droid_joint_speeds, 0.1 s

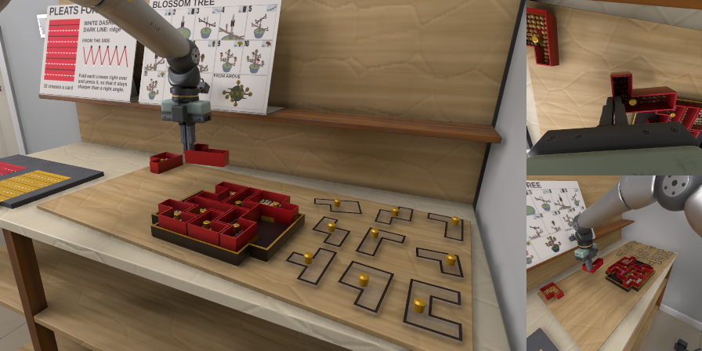R joints 5 49 3 68 -2 63 -10, 689 -36 116, 0 0 -100, 14 -99 0, 2. Torso joints 458. Base. Camera -8 -549 346, 86 38 -33, 41 -91 1

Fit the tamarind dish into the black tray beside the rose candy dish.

[-0.06, -0.11, -0.38, 0.22, 0.33, -0.07, 1.37, 1.00, 0.000, 0.000, 0.000, 0.00]
